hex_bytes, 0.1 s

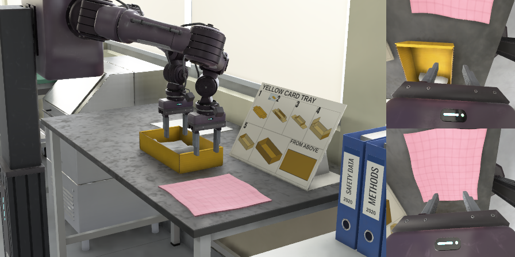R 44 585 1789, 0 100 0, -88 0 -47, 60. L -56 587 1981, 0 100 0, -88 0 -47, 60. Base. Camera 1523, 0 28 96, 100 0 0

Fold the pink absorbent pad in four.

8038057FE8008008007548008008008008008007518156F97FB
